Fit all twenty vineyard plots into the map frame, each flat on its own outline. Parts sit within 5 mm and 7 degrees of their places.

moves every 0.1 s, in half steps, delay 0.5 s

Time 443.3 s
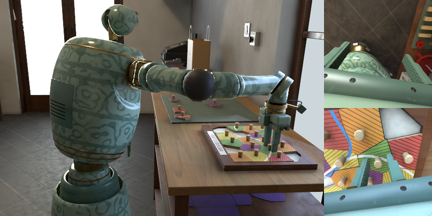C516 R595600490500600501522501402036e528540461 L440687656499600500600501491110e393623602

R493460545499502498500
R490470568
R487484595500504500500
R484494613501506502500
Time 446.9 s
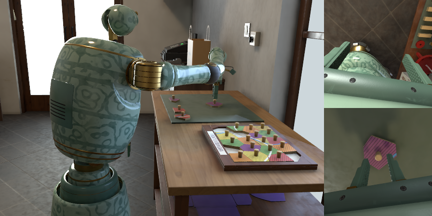C516 R572595644501600500495500400036e553551575 L440687656499600500600501491110e393623602

hold
R499502498
hold
R499498498
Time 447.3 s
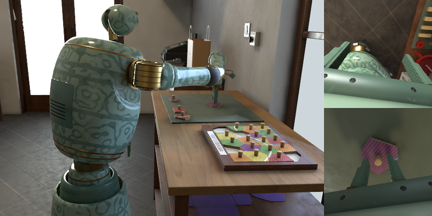C516 R572600644501600500496500400036e553554574 L440687656499600500600501491110e393623602

R500486500
R499470498
R499452489502498499500
R499442478500494500500
R497448454501488502500
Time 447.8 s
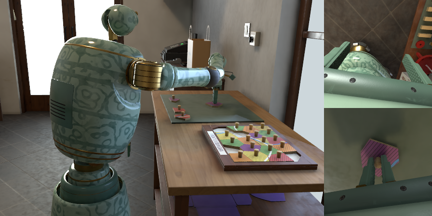C516 R572602644501600500496500400014e552555574 L440687656499600500600501491110e393623602

R493462431501480502500
R491478399500472500500
R489492380498468501500
R488500371497466502500
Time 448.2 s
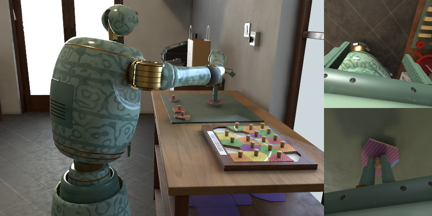C516 R572596643501600501496501400014e553552573 L440688656499600500600501491110e393623602

R488500369497464502500e524514376
R488500369498464501500
R487500367498464501500
R487498367497464502500
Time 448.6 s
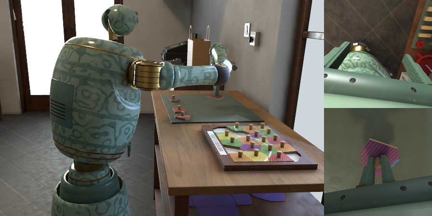C516 R571588630501600502510502400014e562550558 L440688656499600500600501491110e393623602

R487498367497464502500
R488498369498464501500
R488500369498464501500
R488502369498464501500
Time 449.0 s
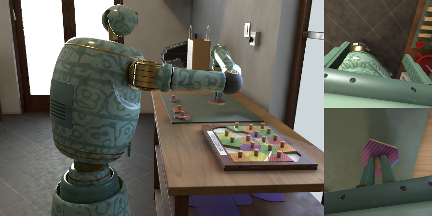C516 R569588603501600502534501406014e567553532 L440688656499600500600501491110e393623602

R488502371498464501500
R488504387498468501500
R490506406498474501500
R493510435498482501500
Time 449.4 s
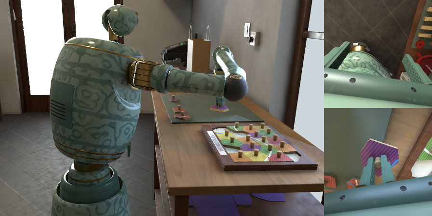C516 R567588575501600501557501418014e564552504 L440687656499600500600501491110e393623602

R498510460498490501500
R499510482
R499508494500498500500
R499506498
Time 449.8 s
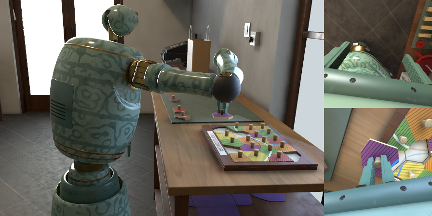C516 R564589550501600501576500435014e549545479 L440687656499600500600501491110e393623602

R499504498
R500502500
hold
hold
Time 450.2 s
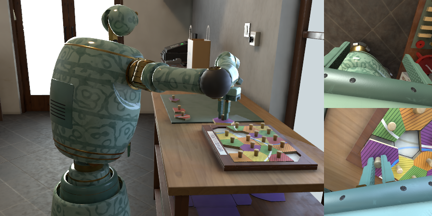C516 R564591540500600501581500442014e541540471 L440687656499600500600501491110e393623602

hold
R502508499
R503520501500502500500
R503524501
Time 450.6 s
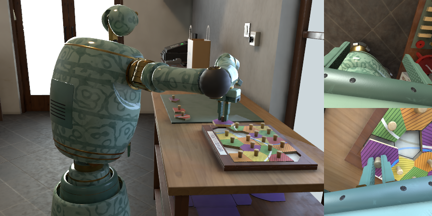C516 R564592540500600501582500442014e541540470 L440687656499600500600501491110e393623602

R500522500
R500518500
R500514500
R497512499
R497510499
